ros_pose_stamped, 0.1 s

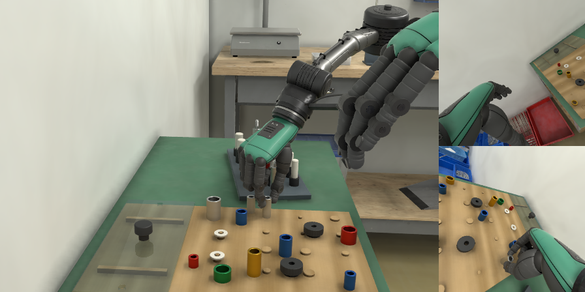R 528 -118 864, 0 -1 -100, 78 63 0, 4, tips 15 33 125, 16 60 126, 7 44 74, -10 40 66, -21 39 59. L 440 295 1094, 0 1 -100, -100 1 0, 96, tips 15 12 123, 21 -106 124, 4 -106 125, -13 -107 122, -28 -104 102. Base. Camera 603 702 1227, 1 -95 -31, -100 -1 1
right_pose: {position: {x: 0.5278, y: -0.1179, z: 0.8645}, orientation: {x: 0.432, y: 0.902, z: -0.004, w: 0.004}}
right_gripper: {position: 0.0038}
right_thumb: {thumb_x: 0.0152, thumb_y: 0.0329, thumb_z: 0.1250}
right_index: {index_x: 0.0159, index_y: 0.0596, index_z: 0.1263}
right_middle: {middle_x: 0.0065, middle_y: 0.0436, middle_z: 0.0745}
right_ring: {ring_x: -0.0097, ring_y: 0.0401, ring_z: 0.0660}
right_little: {little_x: -0.0213, little_y: 0.0392, little_z: 0.0594}
left_pose: {position: {x: 0.4403, y: 0.2950, z: 1.0944}, orientation: {x: -0.705, y: 0.710, z: 0.003, w: 0.001}}
left_gripper: {position: 0.0960}
left_thumb: {thumb_x: 0.0151, thumb_y: 0.0120, thumb_z: 0.1231}
left_index: {index_x: 0.0211, index_y: -0.1057, index_z: 0.1242}
left_middle: {middle_x: 0.0040, middle_y: -0.1062, middle_z: 0.1253}
left_ring: {ring_x: -0.0125, ring_y: -0.1069, ring_z: 0.1215}
left_little: {little_x: -0.0281, little_y: -0.1044, little_z: 0.1022}
base: {forward: 0.0000, left: 0.0000, turn_left: 0.000}

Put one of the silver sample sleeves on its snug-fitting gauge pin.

right_pose: {position: {x: 0.5280, y: -0.1179, z: 0.8651}, orientation: {x: 0.432, y: 0.902, z: -0.005, w: 0.004}}
right_gripper: {position: 0.0000}
right_thumb: {thumb_x: 0.0162, thumb_y: 0.0459, thumb_z: 0.1200}
right_index: {index_x: 0.0179, index_y: 0.0466, index_z: 0.1203}
right_middle: {middle_x: 0.0066, middle_y: 0.0436, middle_z: 0.0715}
right_ring: {ring_x: -0.0097, ring_y: 0.0401, ring_z: 0.0630}
right_little: {little_x: -0.0203, little_y: 0.0392, little_z: 0.0564}
left_pose: {position: {x: 0.4403, y: 0.2949, z: 1.0943}, orientation: {x: -0.705, y: 0.710, z: 0.003, w: 0.001}}
base: {forward: 0.0000, left: 0.0001, turn_left: 0.000}
